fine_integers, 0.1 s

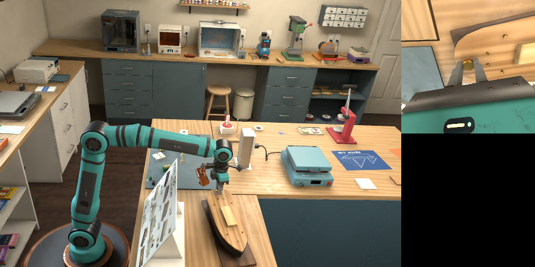R 730 -33 109, 1 0 -100, 21 -98 0, 25. Base. Camera 537 -1240 1127, 6 86 -51, 100 -4 6
72990,-3251,10886,-31237,-3328,-140,2490,0,0,0

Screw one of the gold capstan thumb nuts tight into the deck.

72992,-3285,10879,-31234,-3336,-129,1544,5,19,1
